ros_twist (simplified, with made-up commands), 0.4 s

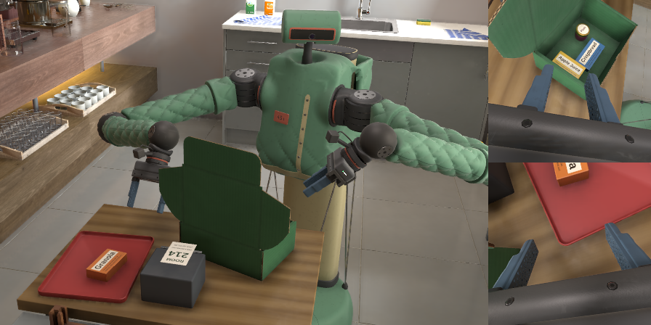R 882 -97 107, 58 11 -81, 17 -98 -1, 84. L 768 344 241, 31 -68 -66, -91 -41 -1, 40. Base. Camera 1975 842 884, -79 -45 -41, -51 86 3

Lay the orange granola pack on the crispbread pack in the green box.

right_twist: {linear: {x: 0.220, y: -0.005, z: -0.014}, angular: {x: 0.01, y: 0.04, z: 0.05}}
right_gripper: {position: 0.084}
left_twist: {linear: {x: 0.001, y: 0.002, z: -0.001}, angular: {x: 0.00, y: 0.00, z: 0.00}}
left_gripper: {position: 0.040}
cmd_vel: {linear: {x: 0.000, y: 0.000}, angular: {z: 0.000}}
